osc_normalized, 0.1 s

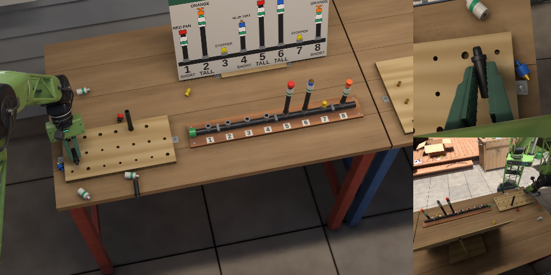R 779 153 51, -40 -36 -84, -68 74 1, 14. Base. Camera 136 -607 1736, 45 21 -87, 40 -92 -1

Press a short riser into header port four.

[0.000, 0.000, 0.010, 0.000, 0.000, 0.000, 0.99, 0.000, 0.000, 0.000]
